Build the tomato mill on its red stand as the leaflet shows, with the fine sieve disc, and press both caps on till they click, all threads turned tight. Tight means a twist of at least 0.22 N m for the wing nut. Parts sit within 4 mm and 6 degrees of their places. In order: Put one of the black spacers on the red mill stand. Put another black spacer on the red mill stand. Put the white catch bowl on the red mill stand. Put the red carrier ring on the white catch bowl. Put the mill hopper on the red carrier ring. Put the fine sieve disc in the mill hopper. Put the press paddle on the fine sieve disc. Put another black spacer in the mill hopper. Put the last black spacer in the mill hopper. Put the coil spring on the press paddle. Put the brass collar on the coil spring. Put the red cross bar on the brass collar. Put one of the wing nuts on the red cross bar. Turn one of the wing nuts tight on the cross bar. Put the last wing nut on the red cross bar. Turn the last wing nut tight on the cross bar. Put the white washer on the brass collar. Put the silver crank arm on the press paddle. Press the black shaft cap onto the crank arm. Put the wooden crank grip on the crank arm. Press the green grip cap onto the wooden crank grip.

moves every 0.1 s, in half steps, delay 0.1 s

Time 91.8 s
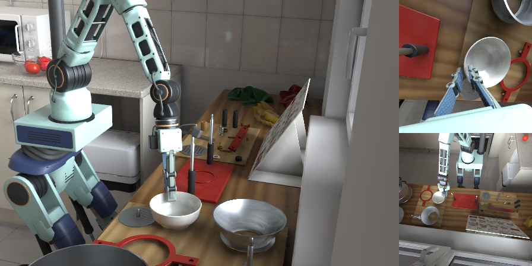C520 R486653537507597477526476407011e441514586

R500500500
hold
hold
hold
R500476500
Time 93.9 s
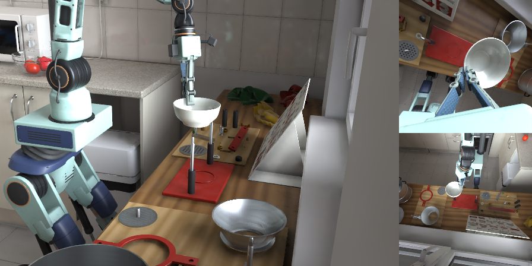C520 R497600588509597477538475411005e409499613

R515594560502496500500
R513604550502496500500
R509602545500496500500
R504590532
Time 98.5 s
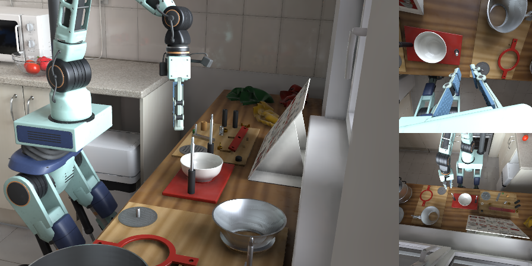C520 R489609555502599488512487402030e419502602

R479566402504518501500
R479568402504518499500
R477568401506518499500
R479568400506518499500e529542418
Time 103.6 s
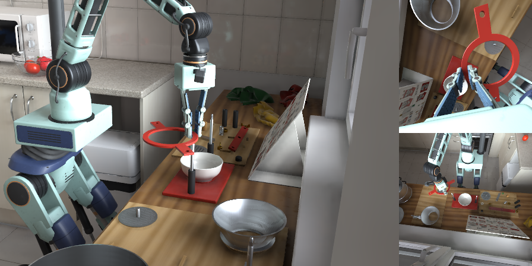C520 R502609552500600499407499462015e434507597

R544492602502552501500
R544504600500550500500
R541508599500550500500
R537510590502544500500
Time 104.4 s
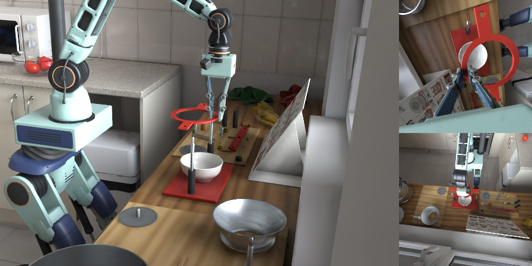C520 R517611589499600500403499525015e440508610

hold
R500498500502500500500
hold
hold
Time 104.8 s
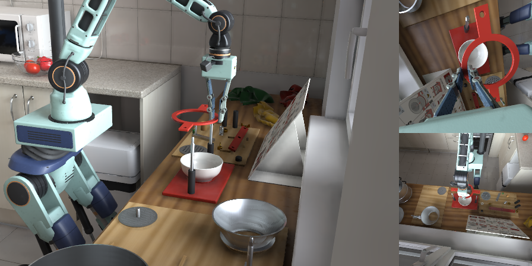C520 R518612589499600500403499526015e440508611

hold
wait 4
R514506490500500502500
R530512480499500504500
R532518480
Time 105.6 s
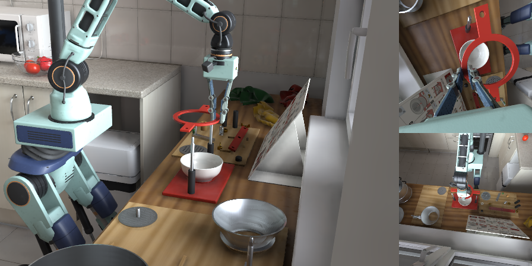C520 R520613588498600500403498526015e442509610

R521518486500500502500
R509516494
R503518497
R500524500
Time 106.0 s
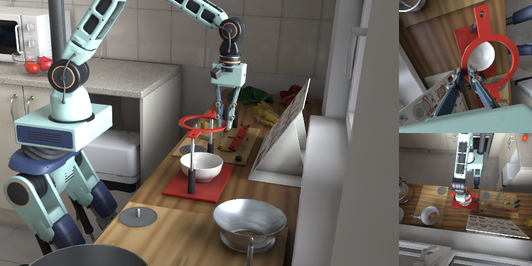C520 R524617585497600500403497526015e449513609

R500532500
R500550500
R500568500
R500576500
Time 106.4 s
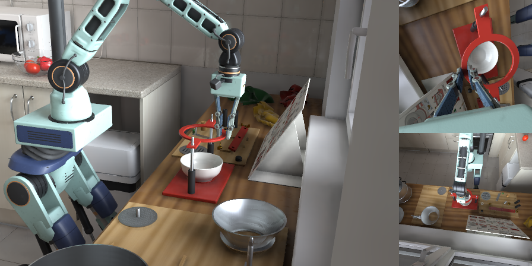C520 R524626585497600500403497526015e451515609

R500568500
R500550498
R500534500
R500524500
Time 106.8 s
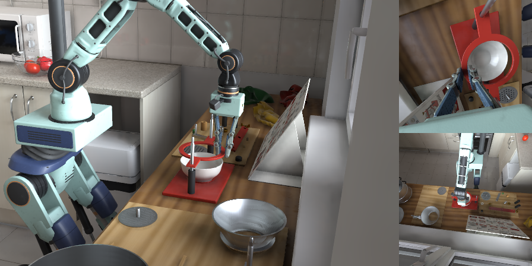C520 R524640585497600500403497526015e457520608

R498518500
R498510500
hold
hold
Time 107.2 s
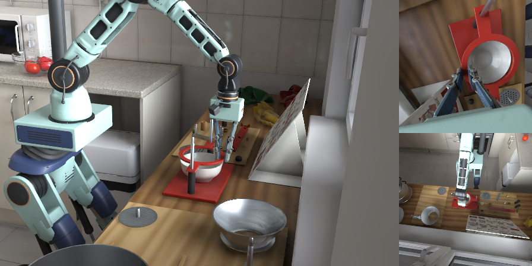C520 R524643585496600500403497526015e459521607

R500502500
R500504500
R500506500
R500508500
R500508500
hold
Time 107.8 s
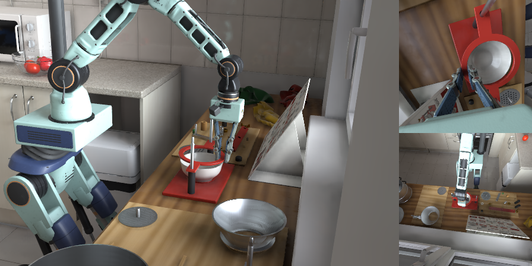C520 R524644585496600500403496526015e460522607

hold
hold
R500500500500500500500
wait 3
R500500500500500500521
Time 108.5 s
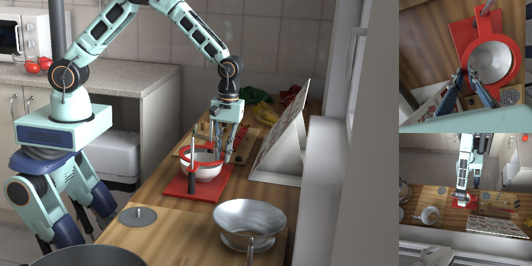C520 R524644585496600500403496526015e460522607

R500502500
R500504500
hold
hold
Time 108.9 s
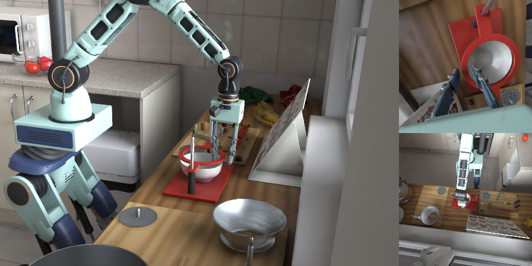C520 R524644585496600500403496526037e460522607

hold
R500490500
R500468500
R500446494500500498500
R497436478499500494500
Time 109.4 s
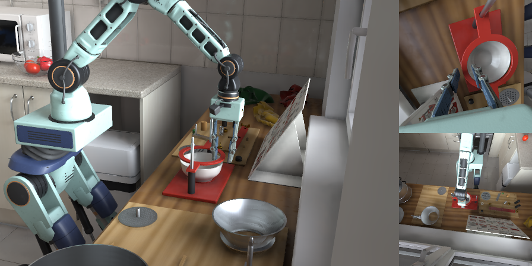C520 R524641585496600500403496526037e459521608

R491432457498498492500
R487428433497496488500
R485424417496494484500
R484424411496494484500
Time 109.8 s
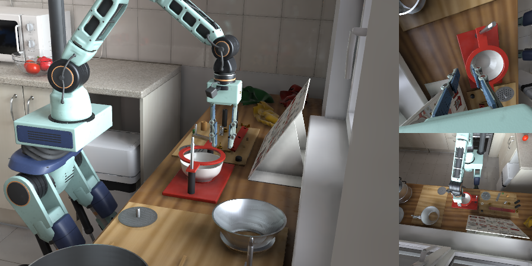C520 R522626576503600498403503524037e449514606

R482440404496494483500
R482480395495492481500
R480516388495492479500
R480540389497494480500
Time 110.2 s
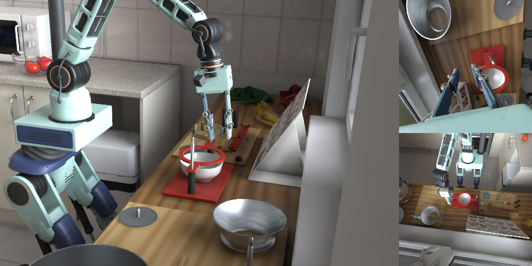C520 R518615555517598496403517519037e439509600

R478548390497494480500
R481550391497494478500
R481550393497494478500
R480550396497492478500
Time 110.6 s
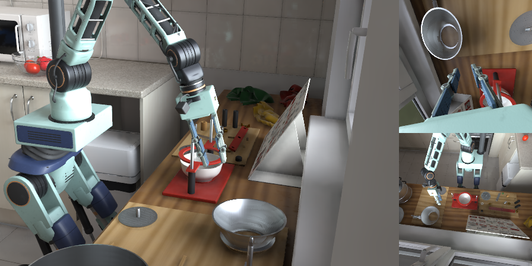C520 R514624531532595496406533513037e438512586

R480550396497494478500
R483542407498494482500
R486536429497496486500
R494530460498498490500
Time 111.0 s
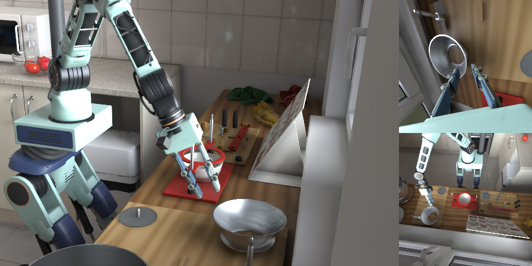C520 R510635509546589496412546508037e435520567

R498522482
R500514494500500498500
R501506498500500498500
hold
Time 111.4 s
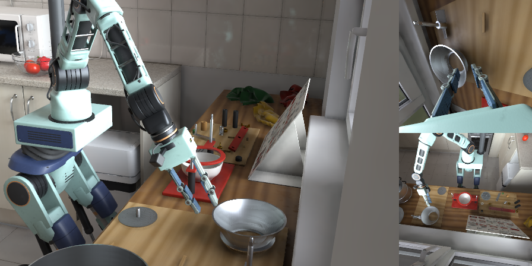C520 R509640503550587496414550507037e433524560

hold
R516518504500500500492
R528536505500500502500
R530540503
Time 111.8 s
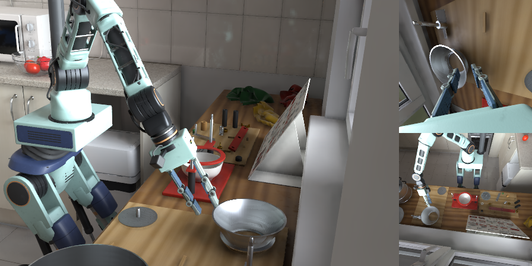C520 R510642503550586496414551507035e433526559

R520532499
R514524499
R512520499
R508514500
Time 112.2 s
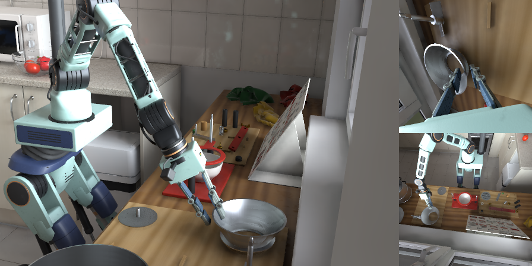C520 R515649503549587496413550507029e438531557

R504506499
hold
hold
R500500500500500500471
